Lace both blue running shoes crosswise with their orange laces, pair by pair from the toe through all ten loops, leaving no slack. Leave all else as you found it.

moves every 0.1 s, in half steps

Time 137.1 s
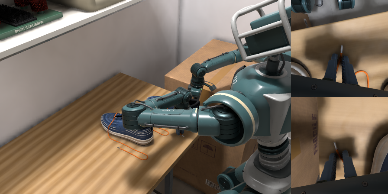C535 R559727550500600500466500406016e629664577 L536728497500600500413500451011e486656442

R500506500500500500484 L498504502500500500488
hold
R500504500
R501502504
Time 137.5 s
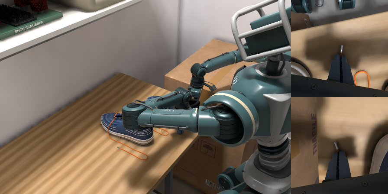C535 R559727549500600500466500406002e628664577 L536728497501600501412501452002e486657442

L496502499
hold
hold
hold
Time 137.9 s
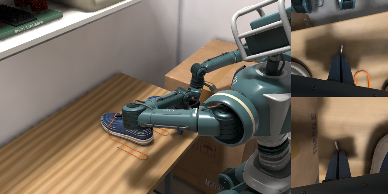C535 R559727549500600500466500406002e629664577 L536728497501600501412501452002e486657442

hold
hold
R497464508 L489456502
R494428513500498500500 L479410504500504500500
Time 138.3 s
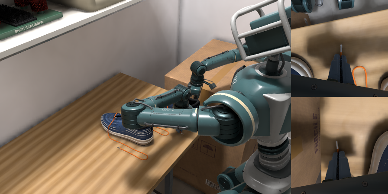C535 R559722551500600500466500406002e629663577 L534722498500600501412500452002e486655441

R494410519500486500500 L468388510500514500500
R499412526500476498500 L455390514498524500500
R503414537500464498500 L443390520498532500500
R506418544498456500500 L439392521498536500500e501444486
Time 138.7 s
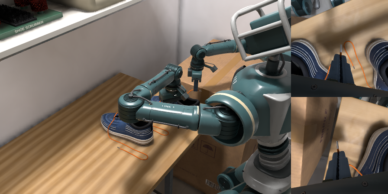C535 R559703557500600500487500401002e630654579 L524698501501600500405501470002e484643437

R509426552498454500500 L439392523498538502500e502448490
R511438561500456500500 L437394519500538502500e504454491
R513450572500462500500 L436406506500536500500
R516460580500464500500 L435420488500534500500
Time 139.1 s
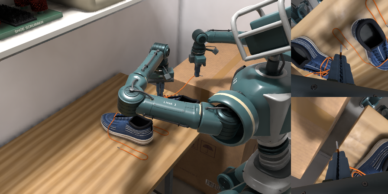C535 R562690571500600500517500402002e635648580 L510676504500600500400500497002e485633434

R518466589500466500500 L432442459500530500500
R517472593500468500500 L431462434500526502500
R519474595502470498500e510480500 L429482414500522502500
R517474593502470498500 L430498404499518504500
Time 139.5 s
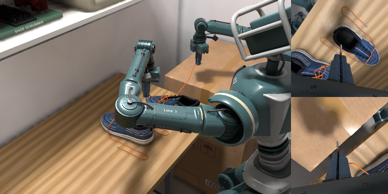C535 R566684591500600500540500408002e638644580 L495669489499600501401499515002e484633419

R517474593500470500500 L433516400502512511500
R517474593500470500500 L439532403505508515500
R519474585502472500500 L445538411507504518500
R519476575502478500500 L450536418507502518500
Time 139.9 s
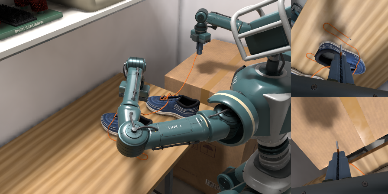C535 R570678610500600500558500418002e636641580 L482676469488599506403487520002e487639395

R520482559502488500500 L459520433504500513500
R519486542 L469502449
R512492523500498500500 L483496472500500502500
R505498507
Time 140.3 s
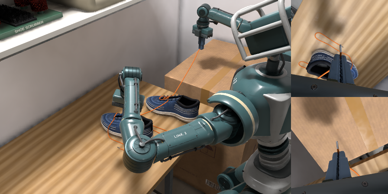C535 R573676617500600500561500421002e635640579 L477677460484598507404483520002e492642383

R500500500
hold
hold
hold
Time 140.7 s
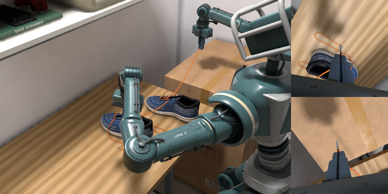C535 R573676617500600500561500421002e635640579 L477677460484598507404483520002e492642383

hold
R502500502 L498498500
R503498505 L497498495
R505498507 L495496493
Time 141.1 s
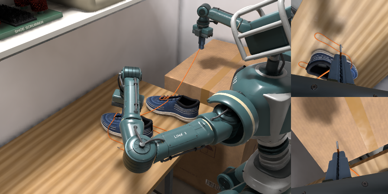C535 R574676618500600500561500421002e635640579 L476676459484598507404483520002e492642383

R504496509 L496496491
R504496509 L494496491
R506496509 L494498491
R506498509 L494498491
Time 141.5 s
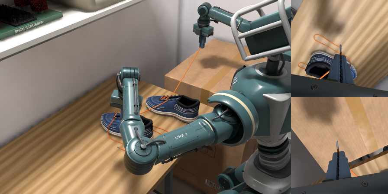C535 R575675620500600500561500421002e635639579 L475676458484598507404483520002e493642382

R506496509 L496496491
R500500500 L500500500
hold
hold
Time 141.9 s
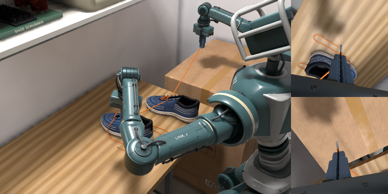C535 R575675620500600500561500421002e635639579 L475676457484598507404483520002e493642381

hold
hold
hold
hold
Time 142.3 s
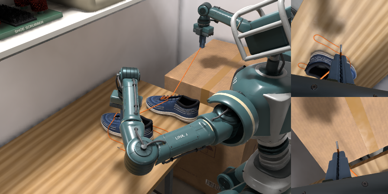C535 R575675620500600500561500421002e635639579 L475676457484598507404483520002e493642381

hold
hold
hold
hold
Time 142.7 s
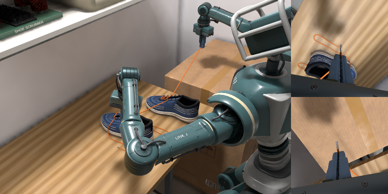C535 R575675620500600500561500421002e635639579 L475676457484598507404483520002e493642381

R495500493500504500500 L503492505502498502500
R465502461502522500500 L517456528510492510500
R430504426502540500500 L533416553521488520500
R414506407502548498500 L544404571532482526500
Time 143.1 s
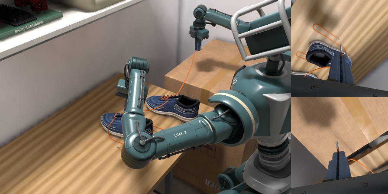C535 R565676610500600501544501410002e632640579 L480664465473595516405471511002e492640385

R412504404500550500500e447500492 L550412582540478526500
R414506405500552500500e445498488 L556430594545476519500
R416506407500552502500e440496485 L561450601545476508500
R414506407500552502500e431500479 L563478607536476490500e478472587
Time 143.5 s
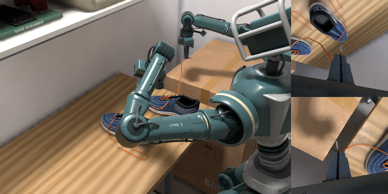C535 R547677589500600501508501400002e620640577 L492651485459583538409463483002e487634398

R413504409500552500500 L561504609523478474500e481474600
R419508410502554500500 L550528603504486466500e487484605
R427514411502554502500 L535548594490500466500
R440518416502556502500 L515568582473520471500
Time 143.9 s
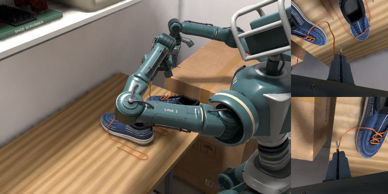C535 R530679570500600501469501405002e604640571 L502657506477591535404484478002e484630420

R452522420500558502500 L497584569460538476500
R467530427500560502500 L486588552461544479500
R478536431500562500500 L486584540471544480500
R488540433500562500500 L494574521491536484500
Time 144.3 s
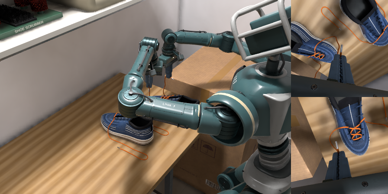C535 R523686554501600501431501428002e596644566 L500675517499599515401498511002e484637436

R494542436500562502500e487518494 L501564506511526484500
R498540445502554502500 L510552492534514482500e486550424
R498536455500540500500 L517542483549504479500
R498534469500524500500 L523534476555500478500
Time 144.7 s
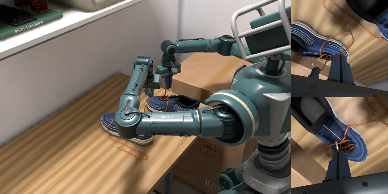C535 R522694543500600500410501456002e594648564 L503686515515591540402507521002e482648423

R499532484 L521532473553500479500
R499518494 L513516482535500488500
L505504495513500494500
L502500502
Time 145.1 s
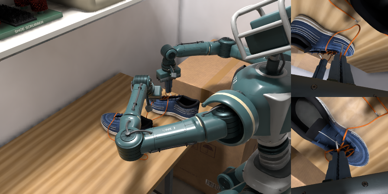C535 R522698541500600501409500458002e593650563 L505689512522579558403511522002e484655406

hold
hold
hold
hold
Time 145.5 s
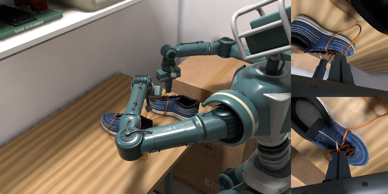C535 R522698541500600501409501458002e593650564 L505689512522579557403511522002e484655406

hold
hold
hold
hold
